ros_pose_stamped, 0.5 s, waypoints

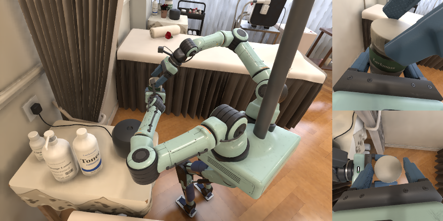R 364 151 154, 37 51 -78, 86 -50 8, 75. L 375 141 74, 76 -59 -28, -62 -79 0, 73. Camera -259 677 648, 54 -54 -65, -65 -75 9
right_pose: {position: {x: 0.3640, y: 0.1509, z: 0.1537}, orientation: {x: -0.810, y: -0.481, z: -0.307, w: 0.130}}
right_gripper: {position: 0.0752}
left_pose: {position: {x: 0.3752, y: 0.1411, z: 0.0739}, orientation: {x: 0.756, y: -0.261, z: 0.568, w: 0.195}}
left_gripper: {position: 0.0734}

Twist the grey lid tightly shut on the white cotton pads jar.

right_pose: {position: {x: 0.3634, y: 0.1505, z: 0.1515}, orientation: {x: -0.736, y: -0.673, z: -0.070, w: 0.030}}
left_pose: {position: {x: 0.3754, y: 0.1414, z: 0.0739}, orientation: {x: 0.756, y: -0.261, z: 0.568, w: 0.195}}
left_gripper: {position: 0.0635}
